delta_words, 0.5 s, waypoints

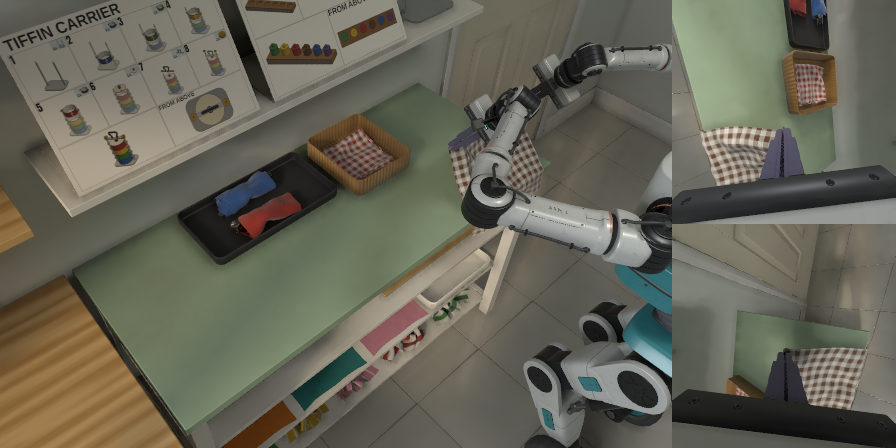R 518 982 1350, -38 82 44, 53 58 -62, 2. L 314 982 1175, -38 82 43, -53 -58 62, 2. Base. Camera 1942, 0 74 67, 100 0 0

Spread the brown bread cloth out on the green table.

R left 21 down 25 away 26 tipaway 1 tipleft 1 close 1 L left 22 down 26 away 25 tipaway 1 close 2 B500500500
